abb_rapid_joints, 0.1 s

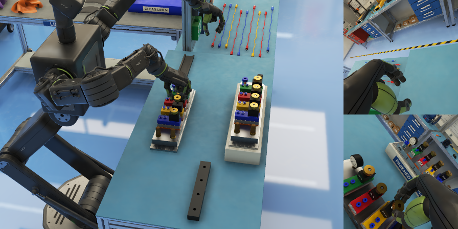R joints 123 32 -107 121 78 -61 72, 429 -30 130, 0 0 -100, 91 40 0, 18, tips 15 30 124, 24 61 125, 6 64 125, -10 43 56, -22 42 50. L joints 136 54 -120 102 79 -88 80, 508 341 207, 0 2 -100, -78 -62 -2, 36, tips 15 -21 124, 24 -72 125, 7 -72 125, -10 -40 66, -22 -40 59. Torso joints 337. Base. Camera 722 -1368 1122, -18 77 -62, 98 21 -3
T_ROB_R: MoveAbsJ [122.7,31.7,-107.4,120.7,78.5,-61.0,71.6], vmax, fine, tool0;
T_ROB_R: g_MoveTo 17.8;
T_ROB_R: Set_thumb [15.2,29.7,124.2];
T_ROB_R: Set_index [23.6,61.4,125.0];
T_ROB_R: Set_middle [5.6,63.6,125.1];
T_ROB_R: Set_ring [-10.0,43.0,55.6];
T_ROB_R: Set_little [-21.8,41.9,50.4];
T_ROB_L: MoveAbsJ [136.0,53.7,-119.7,102.2,79.1,-88.3,80.0], vmax, fine, tool0;
T_ROB_L: g_MoveTo 35.7;
T_ROB_L: Set_thumb [15.4,-21.4,124.1];
T_ROB_L: Set_index [23.8,-72.1,125.4];
T_ROB_L: Set_middle [6.5,-72.0,125.1];
T_ROB_L: Set_ring [-9.8,-40.3,66.1];
T_ROB_L: Set_little [-21.7,-39.5,59.2];
Set_torso [337.1];
Set_base [0.0,0.0,0.0];

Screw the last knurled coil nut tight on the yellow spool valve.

T_ROB_R: MoveAbsJ [122.1,31.3,-107.6,121.0,77.5,-60.9,72.4], vmax, fine, tool0;
T_ROB_R: g_MoveTo 3.3;
T_ROB_R: Set_thumb [16.4,42.3,120.4];
T_ROB_R: Set_index [22.6,55.8,123.2];
T_ROB_R: Set_middle [6.0,57.5,122.6];
T_ROB_R: Set_ring [-10.1,43.3,55.4];
T_ROB_R: Set_little [-21.4,41.9,50.4];
T_ROB_L: Set_thumb [16.1,-20.7,124.1];
T_ROB_L: Set_index [23.5,-72.4,125.4];
T_ROB_L: Set_middle [6.6,-72.7,125.1];
T_ROB_L: Set_ring [-9.8,-40.5,66.1];
T_ROB_L: Set_little [-20.8,-39.6,58.8];
Set_base [-0.2,0.1,0.0];
